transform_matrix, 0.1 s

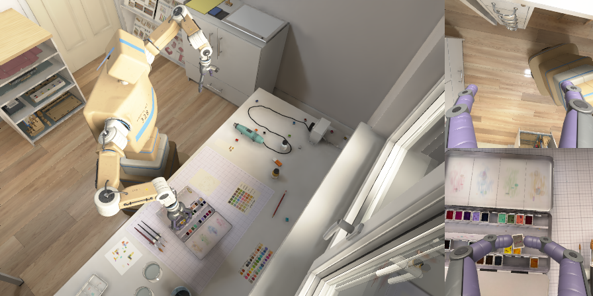R 366 -523 46, 33 -23 -91, -59 -81 -1, 13, tips 0 -16 130, 0 14 131. L 369 291 192, 0 0 -100, -34 -94 0, 126, tips 0 75 146, 0 -74 147. Base. Camera 549 -958 1406, -3 55 -84, 100 9 2
right matrix: 0.733 -0.593 0.334 0.366 -0.547 -0.805 -0.230 -0.523 0.405 -0.014 -0.914 0.046; gripper: 0.013; thumb: 0.000 -0.016 0.130; index: 0.000 0.014 0.131
left matrix: 0.940 -0.342 0.000 0.369 -0.342 -0.940 0.001 0.291 -0.001 -0.001 -1.000 0.192; gripper: 0.126; thumb: 0.000 0.075 0.146; index: 0.000 -0.074 0.147
base: 0.000 0.000 0.000

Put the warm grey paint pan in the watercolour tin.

right matrix: 0.733 -0.593 0.333 0.366 -0.547 -0.805 -0.230 -0.523 0.404 -0.013 -0.914 0.046; gripper: 0.011; thumb: 0.000 -0.015 0.129; index: 0.000 0.012 0.130
left matrix: 0.940 -0.342 -0.001 0.370 -0.342 -0.940 0.000 0.291 -0.001 0.000 -1.000 0.192
base: -0.001 0.006 -0.040
